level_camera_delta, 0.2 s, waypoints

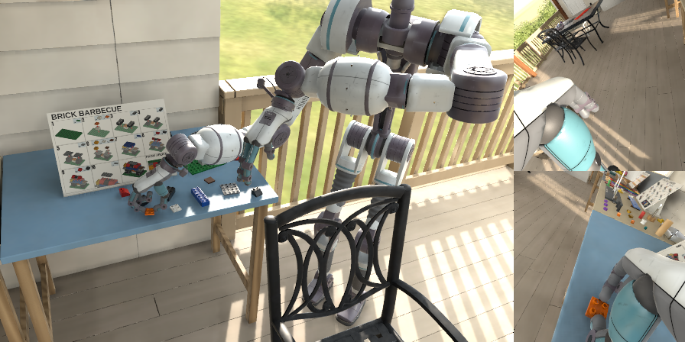R -310 1007 1219, -1 99 -13, -98 -3 -21, 13, tips 25 33 134, 26 79 136, 9 54 83. L 47 677 1041, 0 100 0, 54 0 84, 119, tips 21 13 152, 30 -130 154, 6 -130 154. Base. Camera 1803, 4 56 83, 100 -7 0

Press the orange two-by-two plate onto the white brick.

R500485500500500500487t500506497i502491496m500500497 L500500500 B500500500
